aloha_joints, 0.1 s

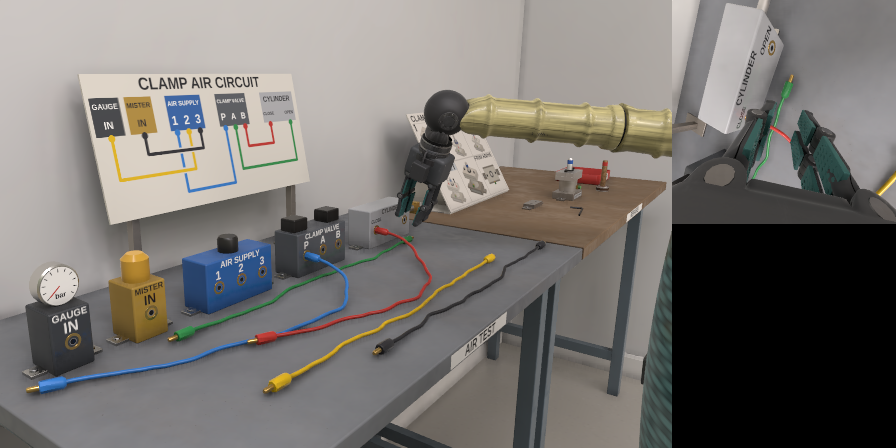R joints 100 64 87 105 76 82 123, 798 -405 91, 39 -10 -92, -91 -18 -36, 32. Torso joints 517. Camera 52 607 377, 67 -70 -25, -72 -69 0
[1.746, 1.114, 1.524, 1.840, 1.329, 1.431, 2.145, 0.28, 0.517]

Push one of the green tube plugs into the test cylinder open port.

[1.734, 1.044, 1.512, 1.672, 1.488, 1.508, 2.052, 0.28, 0.517]
